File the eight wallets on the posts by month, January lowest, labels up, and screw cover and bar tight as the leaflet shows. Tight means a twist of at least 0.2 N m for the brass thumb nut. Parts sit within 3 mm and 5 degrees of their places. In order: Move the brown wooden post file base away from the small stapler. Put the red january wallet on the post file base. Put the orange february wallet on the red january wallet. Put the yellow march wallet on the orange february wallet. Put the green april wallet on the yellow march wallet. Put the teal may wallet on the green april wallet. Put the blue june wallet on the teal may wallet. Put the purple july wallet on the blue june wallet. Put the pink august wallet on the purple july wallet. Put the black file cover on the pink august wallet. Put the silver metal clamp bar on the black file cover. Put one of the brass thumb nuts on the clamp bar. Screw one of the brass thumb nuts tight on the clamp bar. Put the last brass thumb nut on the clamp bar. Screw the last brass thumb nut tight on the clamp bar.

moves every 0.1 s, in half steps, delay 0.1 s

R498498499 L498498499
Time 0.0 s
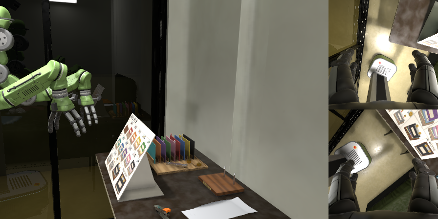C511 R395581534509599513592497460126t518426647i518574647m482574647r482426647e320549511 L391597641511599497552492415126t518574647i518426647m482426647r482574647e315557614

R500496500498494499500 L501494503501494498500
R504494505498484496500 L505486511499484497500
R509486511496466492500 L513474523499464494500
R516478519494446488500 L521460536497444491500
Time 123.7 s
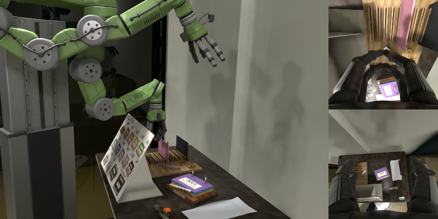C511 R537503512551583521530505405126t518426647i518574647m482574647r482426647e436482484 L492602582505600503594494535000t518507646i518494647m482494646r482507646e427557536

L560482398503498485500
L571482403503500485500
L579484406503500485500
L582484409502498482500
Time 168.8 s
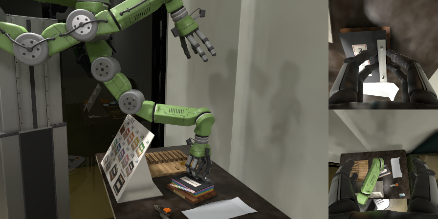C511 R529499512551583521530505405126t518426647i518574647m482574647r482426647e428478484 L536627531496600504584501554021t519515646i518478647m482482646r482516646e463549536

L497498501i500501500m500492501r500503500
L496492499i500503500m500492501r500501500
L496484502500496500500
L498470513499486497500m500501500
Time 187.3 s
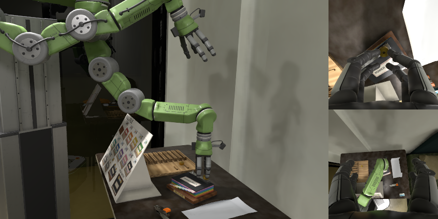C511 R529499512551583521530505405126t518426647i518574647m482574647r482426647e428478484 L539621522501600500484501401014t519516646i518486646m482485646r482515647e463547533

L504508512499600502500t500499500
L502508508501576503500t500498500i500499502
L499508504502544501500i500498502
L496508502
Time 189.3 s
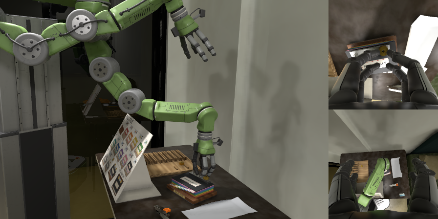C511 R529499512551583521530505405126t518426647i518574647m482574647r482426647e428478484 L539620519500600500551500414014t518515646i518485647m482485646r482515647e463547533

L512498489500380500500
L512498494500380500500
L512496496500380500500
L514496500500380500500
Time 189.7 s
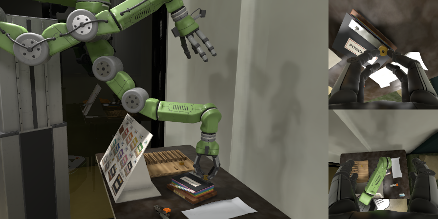C511 R530499512551583521530505405126t518426647i518574647m482574647r482426647e428478484 L543620516500600500599500486014t518515646i518485647m482485646r482515647e467546531

L514498505500380500500
L514498507501380498500
L512498511501380498500
L509496516500380500500
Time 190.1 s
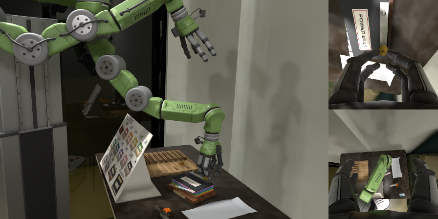C511 R529499512551583521530505405126t518426647i518574647m482574647r482426647e428478484 L546620517500600500573500568014t518515646i518485647m482485646r482515647e471544531

L503496517500380500500
L500496517500380500500
L498498518500380500500
L493498517500380500500
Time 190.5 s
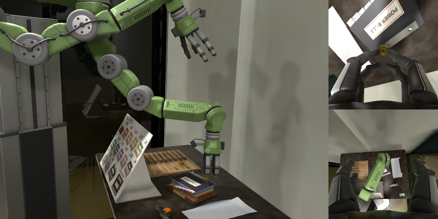C511 R529499512551583521530505405126t518426647i518574647m482574647r482426647e428478484 L547620521499600500493500600014t518515646i518485647m482485646r482515647e472544532

L489498516501380498500
L485498514501380498500
L483498510500380500500
L480498508500380500500
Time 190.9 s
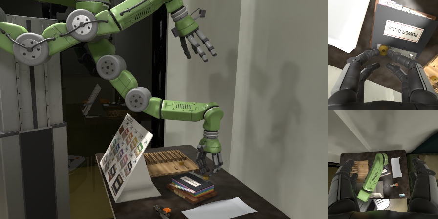C511 R529499512551583521530505405126t518426647i518574647m482574647r482426647e428478484 L546620524500600500418500557014t518515646i518485647m482485646r482515647e470545534

L481498506500386500500
L483502503500404500500
L488508499500436500500
L497510498500490500500
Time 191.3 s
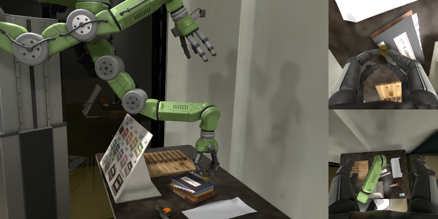C511 R529499512551583521530505405126t518426647i518574647m482574647r482426647e428478484 L542621525500600500401500484014t518515646i518485647m482485646r482515647e466548535

L503508499500542500500
L508506498500584500500
L512506496500610500500
L513506495500620500500t500500501
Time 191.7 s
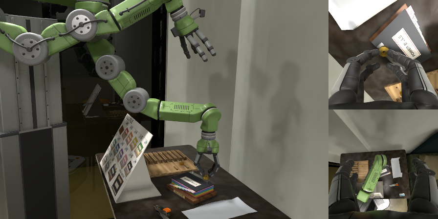C511 R529499512551583521530505405126t518426647i518574647m482574647r482426647e428478484 L544622525500600500402500521014t518515646i518485647m482485646r482515647e468547534

L511506491500622500500
L509506487501622498500
L506506485501622498500
L501506484501624498500
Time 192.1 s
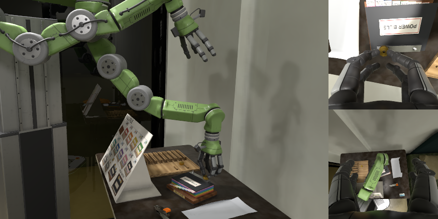C511 R529499512551583521530505405126t518426647i518574647m482574647r482426647e428478484 L547622522500600500454500589014t519515646i518485647m482485646r482515647e472544533

L500506483500624500500t500501501
L495506482500622500500
L490506483498622499500
L486506485498622499500t499502501i500502500
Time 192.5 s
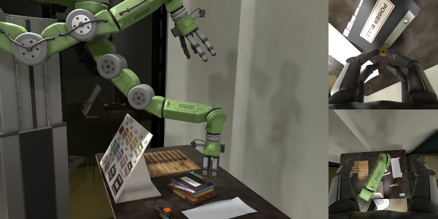C511 R529499512551583521530505405126t518426647i518574647m482574647r482426647e428478484 L547622519499600500541500591014t519514646i518484647m482485646r482515647e473542532

L484506489500622500500
L481506492500624500500t499503501
L479506495498624499500i500503499
L478506500498622499500i500504499
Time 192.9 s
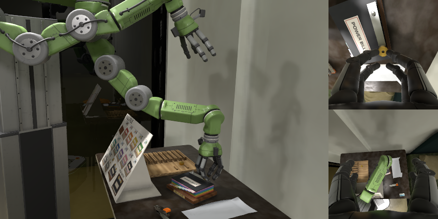C511 R529499512551583521530505405126t518426647i518574647m482574647r482426647e428478484 L544622516499600500599500515015t518514646i518483647m482485646r482515647e470544531

L479506502498622499500t500503501e479516505
L480506508500624500500e481514506
L482506512500624500500e484510506
L485506514500622500500i500504500e487506508
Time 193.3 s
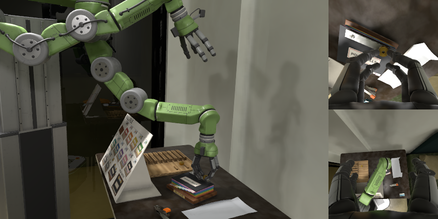C511 R529499512551583521530505405126t518426647i518574647m482574647r482426647e428478484 L540622517500600501581500441015t518515646i518484646m482485646r482515647e466547531

L489506516500622500500t500503502e490506508
L493506517499624502500i500504500
L496506519499624502500t500502501
L500506517499622502500i500504499
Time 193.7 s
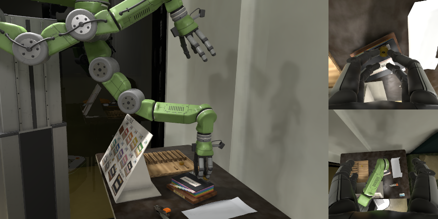C511 R529499512551583521530505405126t518426647i518574647m482574647r482426647e428478484 L539622521500600500505500400015t518516647i518485647m482485646r482515647e463548533

L503506517500618500500
L502508511502598501500
L499506509501572503500t501500500i500502500
L497506505501540503500
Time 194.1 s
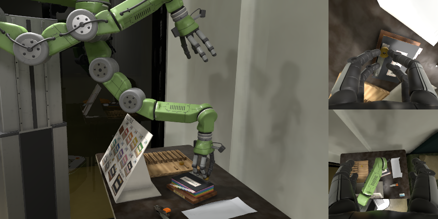C511 R529499512551583521530505405126t518426647i518574647m482574647r482426647e428478484 L540622523501600500434501425014t518516647i518487646m482485646r482515647e464547534

hold
L493506503502504501500i500501500
hold
Lt499500500
L493504500500496500500t499499500
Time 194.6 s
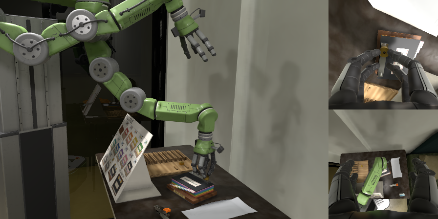C511 R529499512551583521530505405126t518426647i518574647m482574647r482426647e428478484 L541622524500600500426500432014t519516647i518486646m482485646r482515647e465546534

L489496498500474500500i500501500
L489490495502448501500i500501500
L490490490501416503500i500499500
L491492484500392500500i500499500
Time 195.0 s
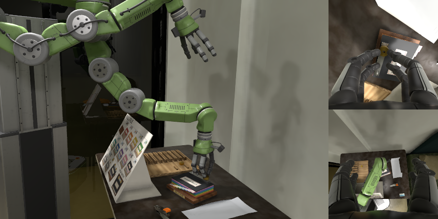C511 R530499512551583521530505405126t518426647i518574647m482574647r482426647e428478484 L539621523500600500441500419013t518515647i518486647m482485646r482515647e463547534

L494496481500382500500
L496498481500380500500i500499500
L502498482500380500500
L506498485500380500500
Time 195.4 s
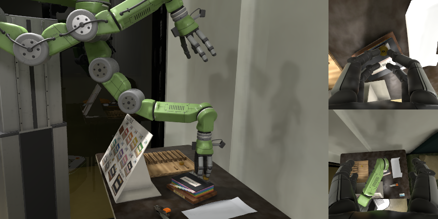C511 R529499512551583521530505405126t518426647i518574647m482574647r482426647e428478484 L539620520500600500521500402014t518515647i518486647m482485646r482515647e463547533

L509498487500380500500
L511498488500382500500
L513498492500380500500
L514498497500380500500
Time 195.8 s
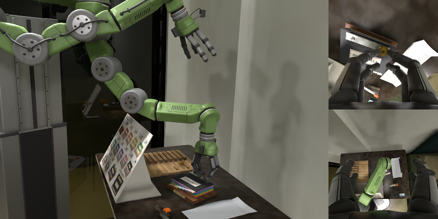C511 R529499512551583521530505405126t518426647i518574647m482574647r482426647e428478484 L541620517500600500589500454014t518515647i518485647m482485646r482515647e466546532

L516496501501380498500
L514496505501380498500
L512496508500380500500
L512498511500380500500
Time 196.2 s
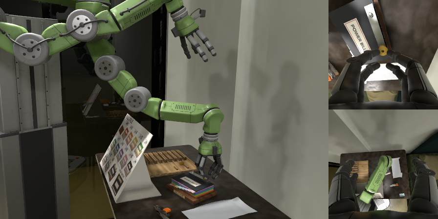C511 R529499512551583521530505405126t518426647i518574647m482574647r482426647e428478484 L545620517500600500591500540014t518515647i518485647m482485646r482515647e470545531

L510498514500380500500
L503498517500380500500
L500496517501380498500
L498496518501380498500
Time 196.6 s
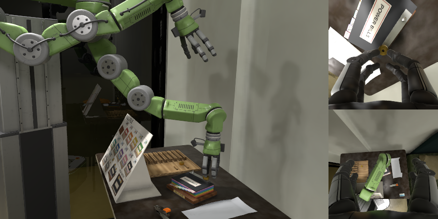C511 R530499512551583521530505405126t518426647i518574647m482574647r482426647e428478484 L547621520499600500526500597014t518515647i518485647m482485646r482515647e472543532

L493498517500382500500
L489498516500380500500
L485498514500380500500
L482498512500380500500
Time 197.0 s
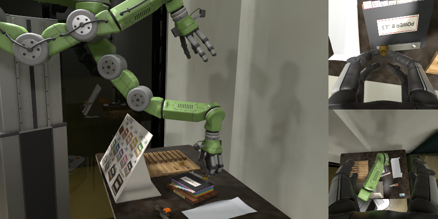C511 R529499512551583521530505405126t518426647i518574647m482574647r482426647e428478484 L547620523500600500441500581014t518515647i518485647m482485646r482515647e471545533

L480498508501380498500
L479500505501386498500
L483502500500406500500
L488506499500436500500
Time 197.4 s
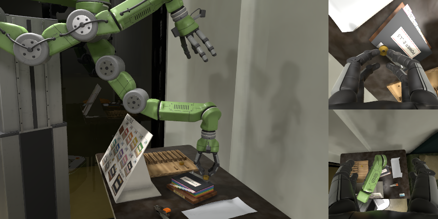C511 R529499512551583521530505405126t518426647i518574647m482574647r482426647e428478484 L543621525500600500400500507014t518515647i518485647m482485646r482515647e467548535

L497508501500490500500
L504510501500542500500
L510508500500584500500
L511508498500610500500
